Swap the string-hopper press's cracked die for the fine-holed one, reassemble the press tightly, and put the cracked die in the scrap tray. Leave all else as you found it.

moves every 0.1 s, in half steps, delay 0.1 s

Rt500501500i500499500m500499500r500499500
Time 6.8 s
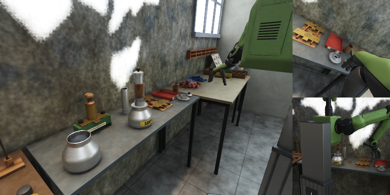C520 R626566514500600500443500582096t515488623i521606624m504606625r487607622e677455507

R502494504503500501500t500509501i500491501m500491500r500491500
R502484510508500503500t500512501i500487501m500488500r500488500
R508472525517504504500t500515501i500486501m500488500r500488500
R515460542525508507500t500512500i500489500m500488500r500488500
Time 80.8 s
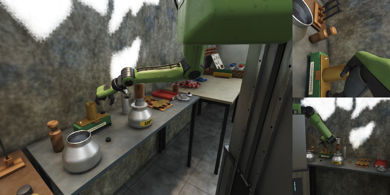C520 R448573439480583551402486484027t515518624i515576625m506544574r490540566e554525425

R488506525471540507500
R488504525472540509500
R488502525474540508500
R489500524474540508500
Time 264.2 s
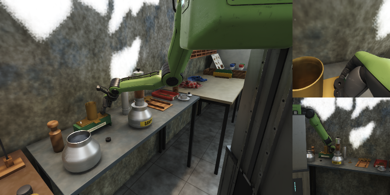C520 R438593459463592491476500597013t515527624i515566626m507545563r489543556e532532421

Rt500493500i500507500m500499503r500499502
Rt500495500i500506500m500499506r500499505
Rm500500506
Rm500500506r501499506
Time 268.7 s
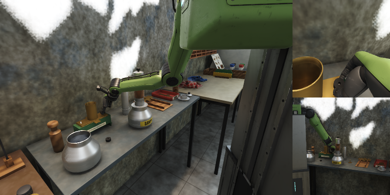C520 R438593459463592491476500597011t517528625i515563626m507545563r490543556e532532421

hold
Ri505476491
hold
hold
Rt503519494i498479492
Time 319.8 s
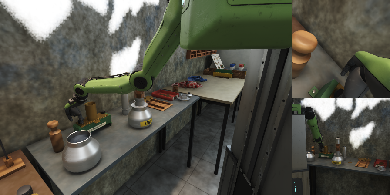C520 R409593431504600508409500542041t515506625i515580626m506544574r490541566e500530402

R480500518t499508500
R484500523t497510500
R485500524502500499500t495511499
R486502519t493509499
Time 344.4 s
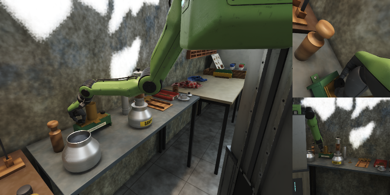C520 R416593431505597523403500523009t514530624i516564625m507544564r490542556e508535402

R501498504477538508500
R501498504479534509500
R502498503484528508500
R501498502492516505500
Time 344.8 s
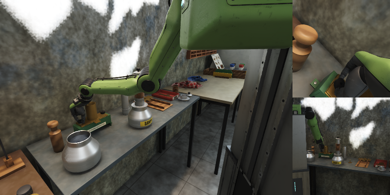C520 R415593431503600505413500549010t514530624i516564625m507544564r490542556e507534403

hold
Rt506531487i504471487m500501499r500501500
R500500500500500500500
Rt505525491i503476491m500500499
Rt501510497i500491497m500499500
Rt499499500i499501500m500499501r500499500
Rt499498500i499502500
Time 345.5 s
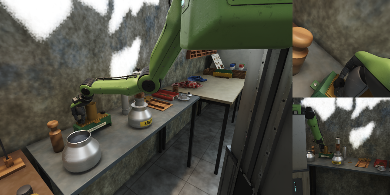C520 R416593431502600504414500551010t515529624i517565625m507545563r490543556e508534403

Rt500497500i500503500
Rt500497500i500504500
Rt501492500i500507500m500499504r500499504
Rt501494500i499505500m500500506r500499505
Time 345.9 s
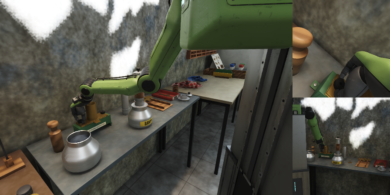C520 R416593431502600503414500551016t514526624i516568625m507544564r490542556e508534403

Rm500500506r500499505
Rm500500506r500499506
Rm500500505r500499505
R499500498505490497500
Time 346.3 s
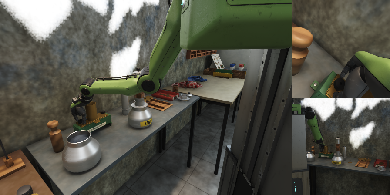C520 R416593431502600503414500551023t515520624i516573625m507544571r490541562e508534403

R499500498513478494500
R499500496518468491500r500500501
R500500493521464491500
R498500494522462493500
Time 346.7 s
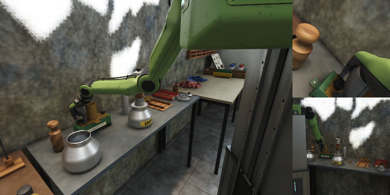C520 R416593431505599512408500540024t515520624i516573625m507544574r490540566e507534403

R499500496523462495500
R502500496524462496500
R501500494525462498500
R503502493525464498500
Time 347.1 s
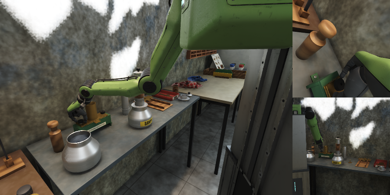C520 R415593431504595530401500513024t515520624i516573625m507544574r490540566e509535402

R504502495526464500500
R502502496523468502500
R502502496520474501500t500503500i499499500
R501502497511486502500t500511501i499490501
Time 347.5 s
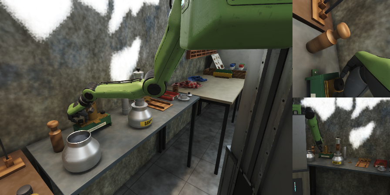C520 R416593430493588548401500485024t515520624i516573625m507544574r490540566e514537401

Ri500490501
R502500499500500500500t500507500
Rt501508497i501493497m500500499r500500499
R500500500t502520493i503480493m500500497r500500497
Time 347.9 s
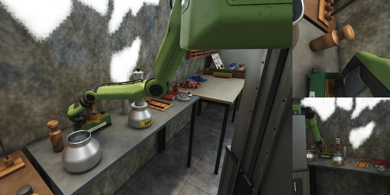C520 R416593430490586550402500481013t515527625i515566626m507544574r490540566e514537401

R500500500500500500500t504531487i506470486
Rt504531487i506470486m500500497r500500497
Rt504532487i506468486m500500497r500500497
R500498500493510500500i506469486m500500497
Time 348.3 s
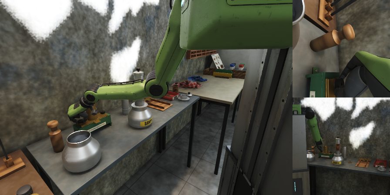C520 R416594430490586550402500481010t514529624i515564625m507544571r490540563e514537401

R498496501484520498500m500500497r500500497
R498496504477530498500m500500497r500501497
R498496504475534498500
R498496504474536500500t506532486m500500497r500501498
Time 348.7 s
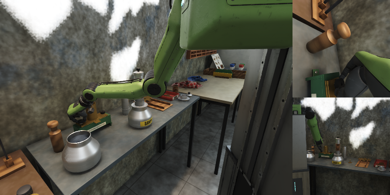C520 R416594430497590543400499493010t514529624i515564625m507544567r490541559e512536401

R499496506475538502500
R499496506476538504500m500500497r500501498
R499496506476538504500
R501496504477538505500
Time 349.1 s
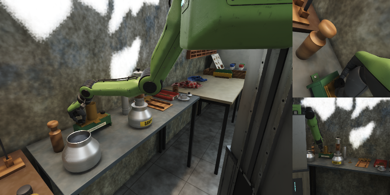C520 R415593430505597525402499520010t513530624i515565625m507544564r490542557e508535402

R501498504477538508500
R501498504479534509500
R502498503484528508500
R502498503492516505500t509533486m500501500r500501500
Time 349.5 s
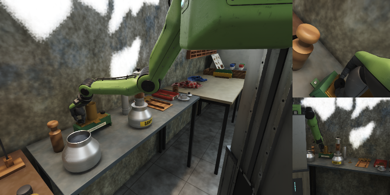C520 R415593431504600508411500545010t512529624i516564625m507544563r490542556e507534403

hold
R501498502500502500500
hold
Rt508527490i504475490
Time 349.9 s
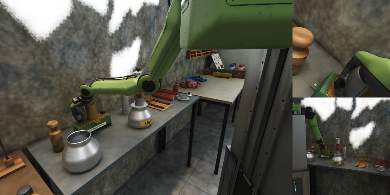C520 R415593431502600504414500551010t512529624i516564625m507545563r490543556e508534403

Rt503511497i501490497
Rt500499500i499501500
Rt499498500i499502500
Rt499497500i499503500
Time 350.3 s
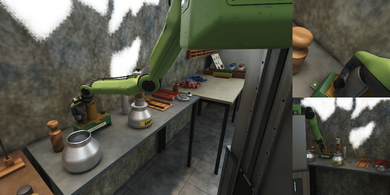C520 R416593431502600504414500551012t513528624i517566625m507545563r490543556e508534403

Rt500497500i500504500
Rt501492500i499507500m500499505r500498504
Rt502494500i499505500m500498507r500497506
Ri499502500m500498508r500497507
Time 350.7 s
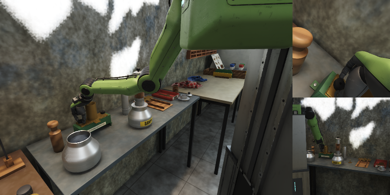C520 R416593431502600504414500551019t512524624i516571625m507545564r490543557e508534404

Rt502500500i499500500m499500506r500499506
hold
R501500497505490497500m500501502
R499500496512478492500m500500502
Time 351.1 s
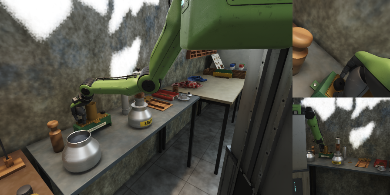C520 R416593431502600504414500551023t514520624i515573625m506543573r490540565e508534404

R498500497518470491500
R499500496521464491500
R500500493523462492500
R500502493523462495500
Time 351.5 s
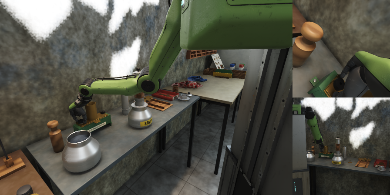C520 R415593431506599516406500533023t515520624i515573625m506543574r490540565e507534403

R501502494524462496500
R501500494525462498500
R502500496526464500500
R504502495526464500500
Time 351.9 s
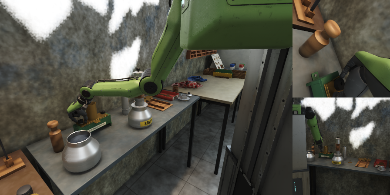C520 R415593430502594534400500506023t515520624i515573625m506543574r490540565e510535401

R502502496523468502500
R502502496518474502500t500503500i500496500
R501502497511486502500t500511500i500488500
R501500497506494501500t500511500
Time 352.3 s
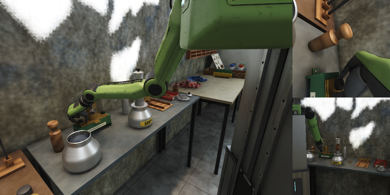C520 R416593430492587549401500484022t515521624i515573625m506543574r490540565e514537401

Rt501504500i501495499
Rt502520493i503480492m500500498r500500499
Rt504536484i507464482m500500497r500500497
R500500500497502499500t506544476i509457474m500500497
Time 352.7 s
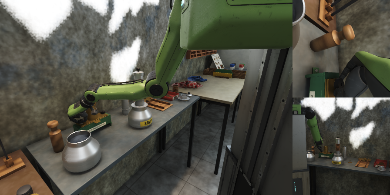C520 R416593430490586551402500481011t515528624i515565625m506543573r490540565e515537401

R500498500492510498500m500500497r500500497
R497498499484520498500t505544476i510456473m500500497r500500497
R496498501477528498500t505542477i510455473m500500497
R495498503476534499500m500500497r500501497
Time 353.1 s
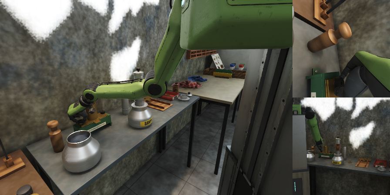C520 R416593430496589545400500491009t515531623i515565625m506544569r490540561e513537401

R496496505474536500500
R496496505475538502500i509457475m500500497r500501497
R497496507476538504500
R500496507477538505500t511542477i508459477m500500497r500501498
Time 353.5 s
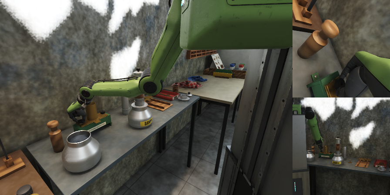C520 R415594430504596527401500517009t510530623i516564624m506544566r490541558e509535402

R500496507477538505500
R500496507478538507500
R502496506481534508500t515541478i507460478m500501499r500501499
R502496506484528508500
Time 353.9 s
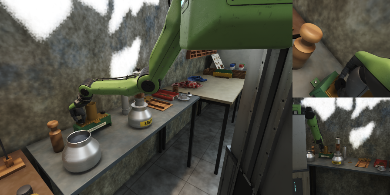C520 R415594430504599509409500542008t507531623i517563624m506544564r490542556e507534403

R503498505491518504500t518541479i507461480m500501499
Rt518540479i506462480
R502498503i506463481
Rt518539480i506464481
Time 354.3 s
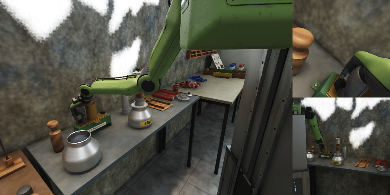C520 R415593431502600503414500552008t507531623i517563624m506545563r490543555e507534403

Rt515532487i504471487
Rt506513497i501488497
Rt499500500i500501500
Rt499499499i500502500
